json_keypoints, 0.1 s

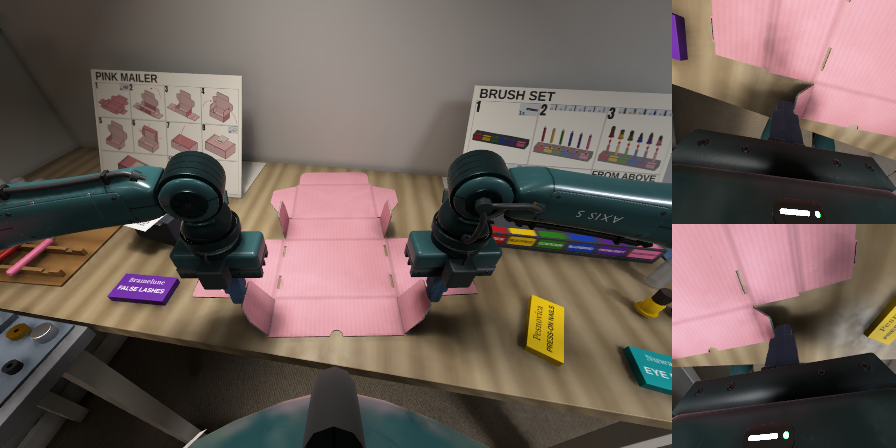R 363 -160 843, 0 0 -100, 2 -100 0, 0. L 362 154 843, 0 0 -100, 1 -100 0, 0. Base. Head 0 42. Camera 113 -1 1219, 74 0 -67, -1 -100 0
{"right": {"points": [363.0, -159.5, 962.6, 363.1, -149.8, 842.6, 363.5, -169.8, 842.7]}, "left": {"points": [362.0, 154.0, 962.6, 362.2, 144.5, 842.6, 362.1, 164.5, 842.6]}, "base": [0.0, 0.0, 0.000], "head": [-0.006, 0.733]}

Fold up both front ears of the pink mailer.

{"right": {"points": [363.3, -139.1, 968.3, 363.2, -128.1, 848.4, 363.6, -148.2, 848.2]}, "left": {"points": [361.9, 133.9, 969.2, 362.0, 123.0, 849.3, 361.9, 142.9, 849.2]}}
